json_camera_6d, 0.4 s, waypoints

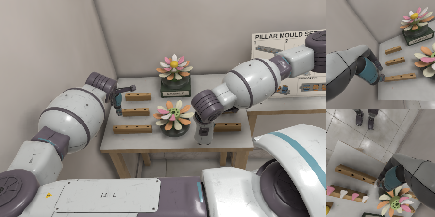R 166 75 1079, 7 -15 99, -12 98 16, 0, tips 22 47 153, 25 67 155, 9 54 84. L -182 -1 1076, 11 68 72, 25 68 -69, 5, tips 21 -40 153, 24 -76 155, 8 -55 93. Base. Camera 928, -11 -68 -72
{"right": {"position": [0.166, 0.075, 1.079], "rotation": [0.990, 0.132, -0.054, -0.122, 0.979, 0.160], "gripper": 0.000, "thumb": [0.022, 0.047, 0.153], "index": [0.025, 0.067, 0.155], "middle": [0.009, 0.054, 0.084]}, "left": {"position": [-0.182, -0.001, 1.076], "rotation": [0.962, -0.258, 0.093, 0.250, 0.684, -0.685], "gripper": 0.005, "thumb": [0.021, -0.040, 0.153], "index": [0.024, -0.076, 0.155], "middle": [0.008, -0.055, 0.093]}, "base": [0.000, 0.000, 0.000]}

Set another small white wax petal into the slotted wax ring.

{"right": {"position": [0.117, 0.025, 1.053], "rotation": [0.966, -0.149, 0.211, 0.131, 0.987, 0.096], "gripper": 0.000, "thumb": [0.023, 0.057, 0.149], "index": [0.027, 0.057, 0.151], "middle": [0.009, 0.054, 0.080]}, "left": {"position": [-0.182, -0.001, 1.076], "rotation": [0.962, -0.258, 0.094, 0.250, 0.684, -0.685], "gripper": 0.005, "thumb": [0.021, -0.040, 0.153], "index": [0.024, -0.075, 0.155], "middle": [0.008, -0.054, 0.093]}, "base": [0.000, 0.000, 0.000]}
